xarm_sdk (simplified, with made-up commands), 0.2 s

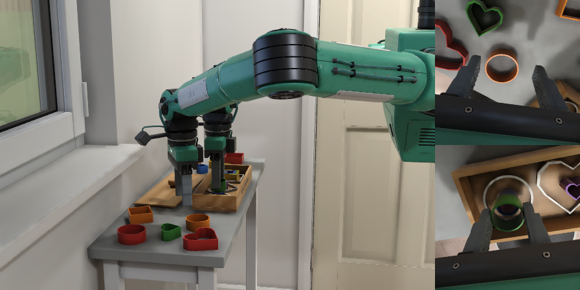R 562 92 66, 0 0 -100, 0 -100 0, 39. L 610 263 80, 0 0 -100, 44 -90 0, 66. Base. Camera 296 1447 484, 19 -96 -23, -98 -19 -1
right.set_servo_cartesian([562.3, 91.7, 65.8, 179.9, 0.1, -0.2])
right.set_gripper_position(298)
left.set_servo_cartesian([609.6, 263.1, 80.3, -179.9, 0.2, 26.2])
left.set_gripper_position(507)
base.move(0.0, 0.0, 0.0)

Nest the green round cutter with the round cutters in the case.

right.set_servo_cartesian([563.6, 91.5, 61.6, 179.9, 0.1, -0.2])
right.set_gripper_position(221)
